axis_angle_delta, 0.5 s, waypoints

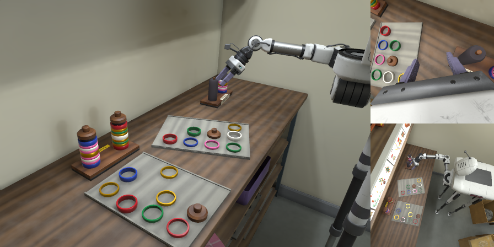R 766 -176 168, 49 42 -77, 64 -77 -1, 69. Base. Camera 241 943 588, 48 -74 -47, -83 -55 3

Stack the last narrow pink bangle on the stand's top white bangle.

position: -7.2 17.1 -5.5; rotation: 0.00 -0.01 1.00 15.8
base: 0.0 0.0 0.0
